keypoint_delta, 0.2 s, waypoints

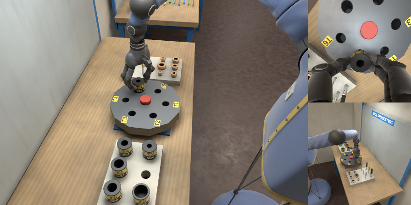R -70 692 847, -2 100 -1, -82 -2 -57, 44, tips 0 -34 176, 15 33 178, -15 33 178. Base. Camera 805, 0 70 72, 100 0 0

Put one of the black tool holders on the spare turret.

R501500499487501492511501509t500513497i500490498m500490498 B500500500
